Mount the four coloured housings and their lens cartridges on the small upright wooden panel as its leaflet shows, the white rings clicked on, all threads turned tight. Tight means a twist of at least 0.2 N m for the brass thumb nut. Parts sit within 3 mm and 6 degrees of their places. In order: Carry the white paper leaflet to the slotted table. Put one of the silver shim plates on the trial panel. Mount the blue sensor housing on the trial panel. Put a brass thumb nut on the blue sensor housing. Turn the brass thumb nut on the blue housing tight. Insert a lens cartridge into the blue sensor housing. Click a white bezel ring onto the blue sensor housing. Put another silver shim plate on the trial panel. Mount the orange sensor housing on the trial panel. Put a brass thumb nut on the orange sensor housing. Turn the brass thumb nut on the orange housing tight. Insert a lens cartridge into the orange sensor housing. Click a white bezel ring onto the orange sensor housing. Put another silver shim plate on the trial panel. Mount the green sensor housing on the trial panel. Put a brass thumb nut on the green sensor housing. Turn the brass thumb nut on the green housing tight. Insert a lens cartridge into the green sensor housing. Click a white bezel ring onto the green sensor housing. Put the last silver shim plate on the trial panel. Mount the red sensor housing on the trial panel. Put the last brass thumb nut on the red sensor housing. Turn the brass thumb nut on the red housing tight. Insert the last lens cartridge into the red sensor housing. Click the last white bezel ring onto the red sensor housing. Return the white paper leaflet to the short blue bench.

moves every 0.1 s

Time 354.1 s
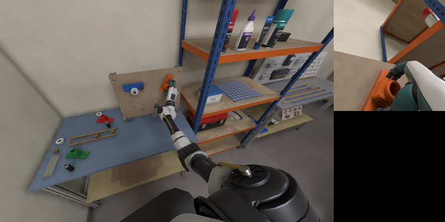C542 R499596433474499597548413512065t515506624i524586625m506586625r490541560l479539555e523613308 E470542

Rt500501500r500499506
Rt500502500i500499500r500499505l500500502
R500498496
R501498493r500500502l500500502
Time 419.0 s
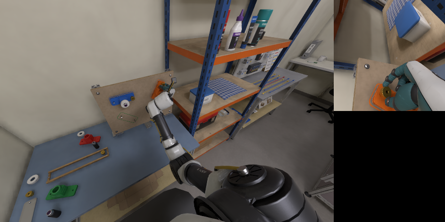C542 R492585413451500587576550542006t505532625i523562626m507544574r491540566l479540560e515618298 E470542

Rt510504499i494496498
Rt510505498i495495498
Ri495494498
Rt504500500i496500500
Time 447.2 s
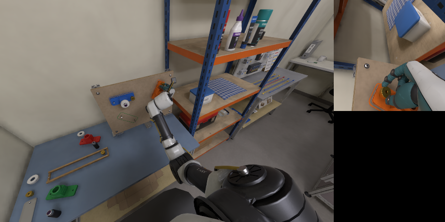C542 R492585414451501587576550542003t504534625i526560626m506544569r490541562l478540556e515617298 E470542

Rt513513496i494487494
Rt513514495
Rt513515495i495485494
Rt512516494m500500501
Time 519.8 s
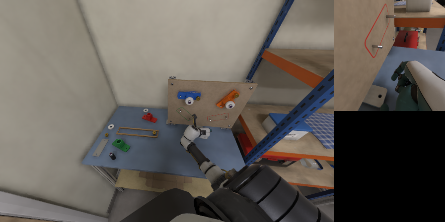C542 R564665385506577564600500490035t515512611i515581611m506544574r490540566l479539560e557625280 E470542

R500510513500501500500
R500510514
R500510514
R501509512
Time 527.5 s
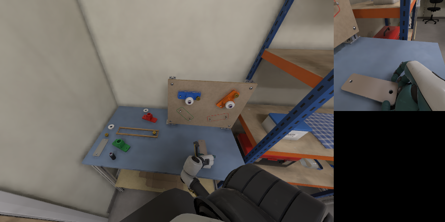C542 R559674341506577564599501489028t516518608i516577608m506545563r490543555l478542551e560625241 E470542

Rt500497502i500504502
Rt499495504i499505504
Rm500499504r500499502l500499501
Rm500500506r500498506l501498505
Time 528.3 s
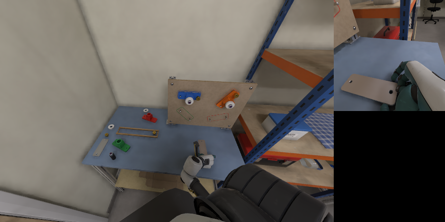C542 R559674341506577564599501489035t515512611i516582612m506544572r490539562l478539557e560625241 E470542

R498493501
R499487501m500500501r500500502l501500501
R499477500l501500501
R499471500r500501501
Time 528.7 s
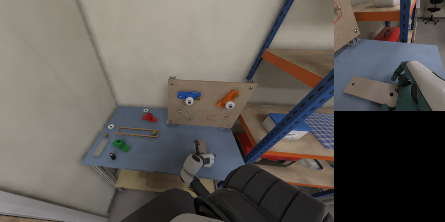C542 R559669341506577564599501489035t515512611i516581611m506543574r490539565l479539559e561625241 E470542

R499478500r500501501
hold
R499498500
hold
hold
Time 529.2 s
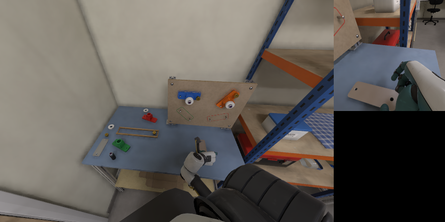C542 R559664341506577564599501489035t515512611i516581611m506543574r490540566l479539559e562624241 E470542

R497500502496493499500
R495501504492486499500
R494501505490482499500
R493501505490482499500
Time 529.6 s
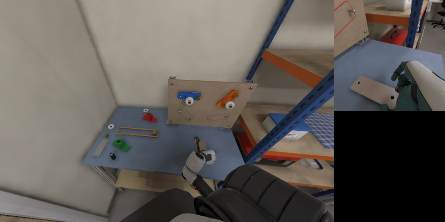C542 R558665342498582558600500504035t515512611i516581611m506543574r490540566l479539559e566623241 E470542

R493501505491481498500
R492501506491481497500
R492501506492481497500
R491500506492481497500
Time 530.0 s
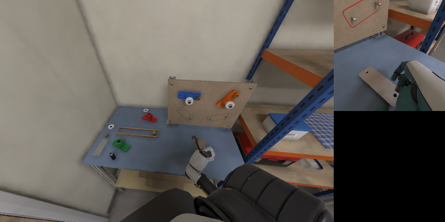C542 R555666344488588546596498529035t515512611i516581611m506543574r490540566l479539559e572621243 E470542

R491499506493481497500
R491498507493481497500
R491498507493481497500
R491498508493480496500
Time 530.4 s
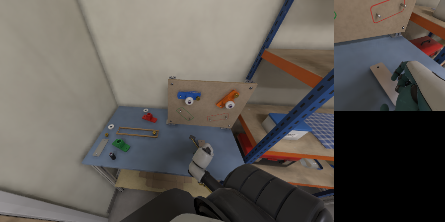C542 R552666346481593533585499552035t515512611i516581611m506543574r490540566l479539559e577618246 E470542

R491498508494480496500
R490497508495480496500
R490497508495481496500
R490496509496481495500
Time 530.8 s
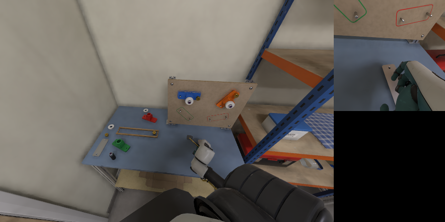C542 R548666348479596520568499573035t515512611i516581611m506543574r490540566l479539559e582615250 E470542

R490496510496480495500
R490495510496480495500
R490495511496480495500
R490495511497480495500
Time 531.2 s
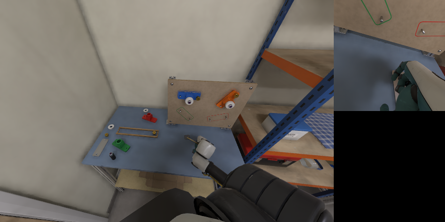C542 R545665351482598510546500589035t515512611i516581611m506543574r490540566l479539559e585613256 E470542

R490495511497480495500
R490494511498480495500
R490494512498481495500
R491494512498480494500
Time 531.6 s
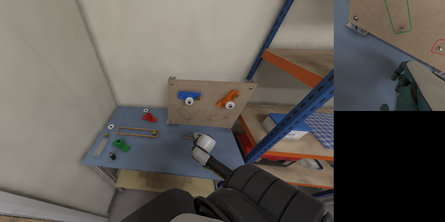C542 R542663355487599502521501598035t515512611i516581611m506543574r490540566l479539559e587612262 E470542

R491493513499480494500
R492493513499480494500
R492493513499481495500
R492493514499480495500
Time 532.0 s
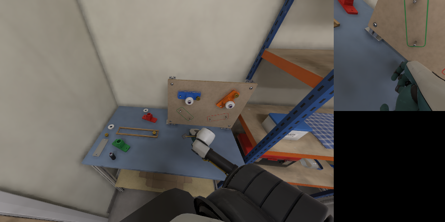C542 R539661360495600498494502600035t515512611i516581611m506543574r490540566l479539559e587610269 E470542

R491493514499480495500
R492492514499480494500
R493492514499480494500
R493492514499480495500
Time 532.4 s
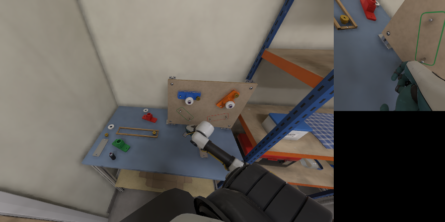C542 R537659365504600496468505594035t515512611i516581611m506543574r490540566l479539559e586609276 E470542

R494493513499480495500
R495493512499481496500
R496495508500487497500
hold
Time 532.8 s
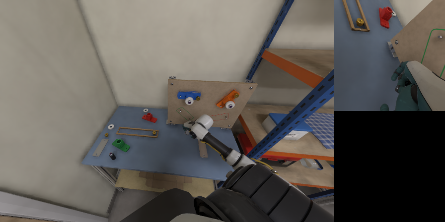C542 R536656370510599497446508584035t515512611i516581611m506543574r490540566l479539559e585609282 E470542

hold
hold
hold
hold
R499498499
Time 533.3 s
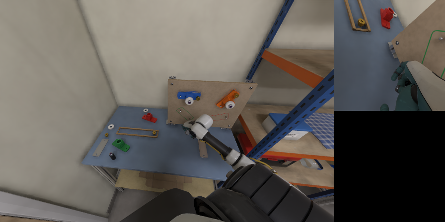C542 R535657370510599497446508583035t515512611i516581611m506543574r490540566l479539559e584609283 E470542

hold
hold
hold
B498501495
B492505481
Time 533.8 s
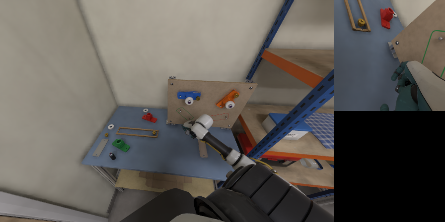C542 R535656370510599497446508584035t515512611i516581611m506543574r490540566l479539559e585609282 E470542

B484511463
R500497495 B478515449
B476517444
B478516449
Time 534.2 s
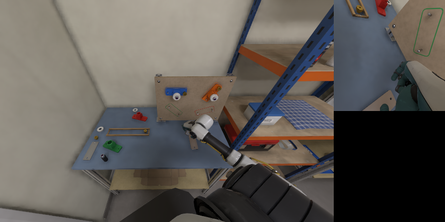C542 R535656369510599497446508583035t515512611i516581611m506543574r490540566l479539559e585608282 E470542

B484511463
B493505481
hold
hold
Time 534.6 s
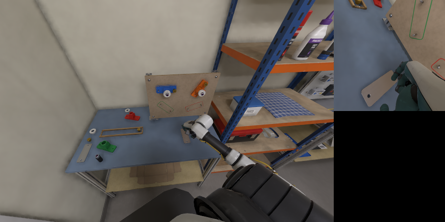C541 R536656371510599497445508583035t515512611i516581611m506543574r490540566l479539559e584609285 E470542

hold
hold
hold
hold
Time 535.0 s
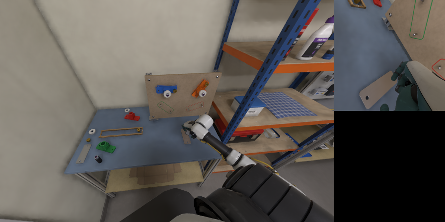C542 R535656370510599497446508584035t515512611i516581611m506543574r490540566l479539559e585608282 E470542

hold
hold
hold
hold
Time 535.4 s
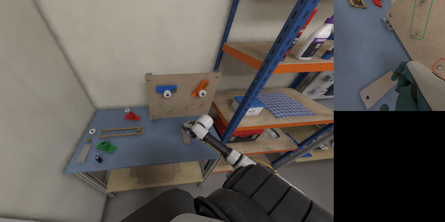C542 R536657370510599497446508584035t515512611i516581611m506543574r490540566l479539559e585608282 E470542

R497496503500493499500
R496494507499485497500
R495493510499481496500
R496494510498481497500
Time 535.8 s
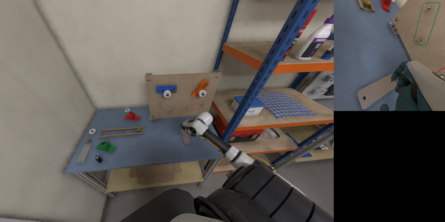C542 R535655372514599498434511574035t515512611i516581611m506543574r490540566l479539559e583608286 E470542

R496495508498481498500
R497495507498480498500
R497495506498480499500
R497494506498481500500
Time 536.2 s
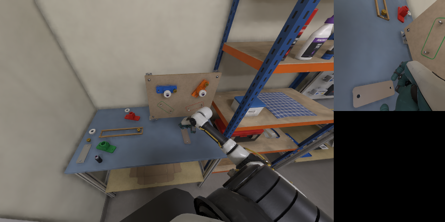C542 R534654375517599500417514554035t515512611i516581611m506543574r490540566l479539559e580607292 E470542

R497495505498481500500
R498496504498481501500
R498496502498480502500
R500496502498480503500
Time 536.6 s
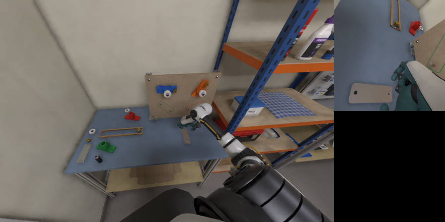C542 R533653377515599501406514530035t515512611i516581611m506543574r490540566l479539559e577605298 E470542

R500497501498481504500
R500498500497482505500
R501498499498482506500
R501499499498483507500
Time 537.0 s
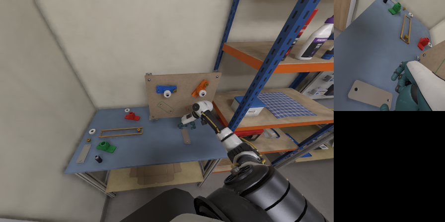C542 R533652378510600501401510508035t515512611i516581611m506543574r490540566l479539559e575604303 E470542

R502506498498486507500
R501511497498489506500
R500510497499494504500
hold
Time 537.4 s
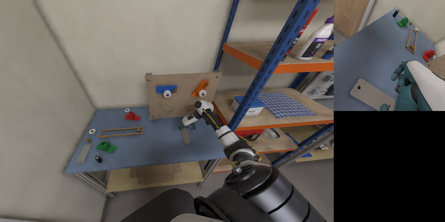C542 R534656377500600500401500489035t515512611i516581611m506543574r490540566l479539559e572603305 E470542

hold
hold
R500498499
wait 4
R500498499
hold
hold
R500498499
hold
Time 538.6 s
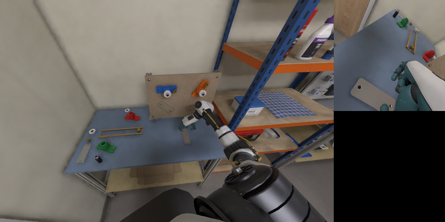C542 R534656377500600500401500489035t515512611i516581611m506543574r490540566l479539559e572603305 E470542

hold
R498515498
R498531498500499500500
R497537498
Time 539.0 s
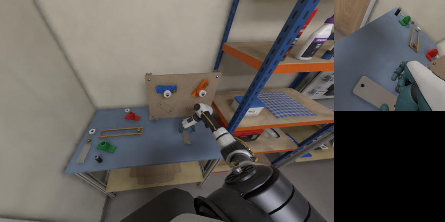C542 R534664377500600500401500488035t515512611i516581611m506543574r490540566l479539559e569605305 E470542

R499530500
R499519500
R499510499
R500503498
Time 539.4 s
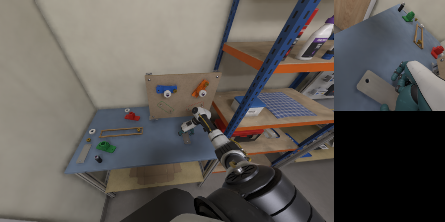C542 R534671377500600500401500488035t515512611i516581611m506543574r490540566l479539559e564608306 E470542

R500500498
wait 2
R499499499
R499500500501501500500
R499502500
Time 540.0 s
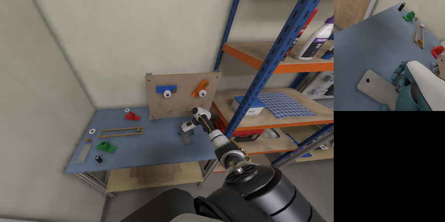C542 R534672377500600500401500488035t515512611i516581611m506543574r490540566l479539559e564608306 E470542

R499503499
R499503498
R499503499
R500503499
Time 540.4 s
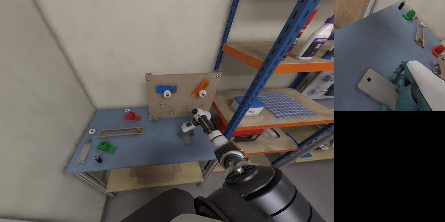C542 R533674377500600500401500489035t515512611i516581611m506543574r490540566l479539559e563608306 E470542

R500503499
R500503499
R499503499
R499498499
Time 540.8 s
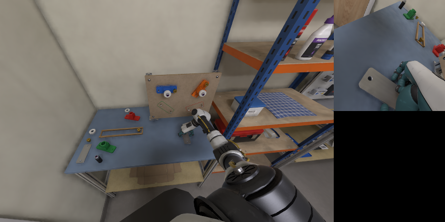C542 R534675378500600501401500489035t516513610i516581611m506543574r490540566l479539559e562608307 E470542

Rt499500500i499500501
R500498499
hold
hold
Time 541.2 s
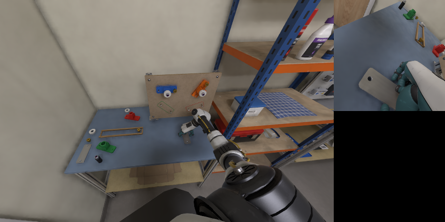C542 R534675377500600500401500489035t515513610i515581612m506543574r490540566l479539559e562608306 E470542

hold
Rt501505496i501495496
R499499499
R499499499t501504497
R499499499t501505499i501497499
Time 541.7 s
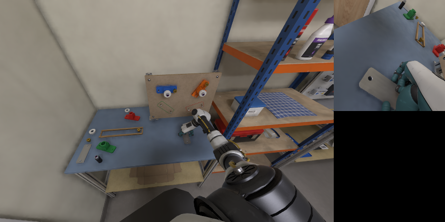C542 R534675377500600500401500489028t516517607i516576608m506543574r490540566l479539559e562608306 E470542

Rt500503499i500496499
Rt500509498i501490497m500500497r500500498l500500498
R499500498t501515496i502485494r500500497
Rt501517496i503483494m500500497r500500497l501500497
Rm500500497r500500497
Rm500500497r500500497l501501498
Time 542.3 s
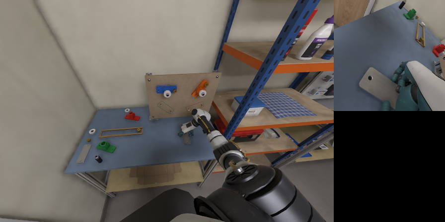C542 R534675378500600501401500489027t516518607i516577608m506543570r490540562l479540556e562608306 E470542

R499499499t501517495m500500497r500500497l500500498
hold
Rm500500497r500501497l500500498
R499500498
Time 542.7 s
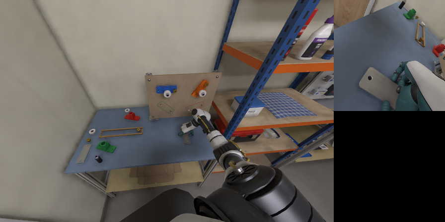C542 R534675378500600501401500489027t516518607i517577608m506544566r490540559l479540554e562608306 E470542

Rt501516495m500500497r500501498l500501498
hold
Rm500501498r500501498l500501498
R499496499
R499485499
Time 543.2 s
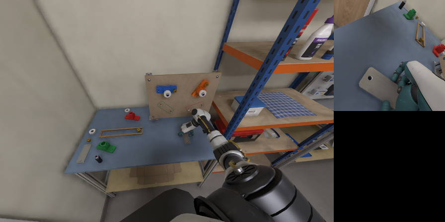C542 R533674377500600500401500489028t517518608i517577608m506544563r490542556l478541551e562608306 E470542

R499473499501500500500m500501499r499502499l500501500
R499469498506498498500
R497474496511495497500
R495478495515493495500
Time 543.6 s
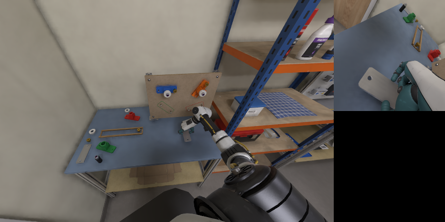C542 R533665377503599510401504485028t517518608i517576608m506545563r490543556l478542551e569607303 E470542

R492481496517493495500
R489482496518493495500
R487483497519493495500
R484483497519493495500
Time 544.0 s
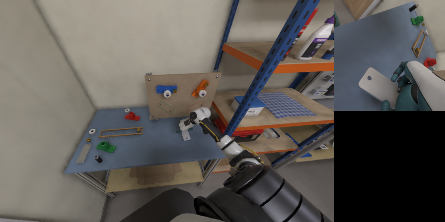C542 R529658377508593535404516478028t517518608i517576608m506545563r490543556l478542551e576608296 E470542

R482483498519493495500
R481483498518492495500
R480483499518492495500
R479484499518493494500
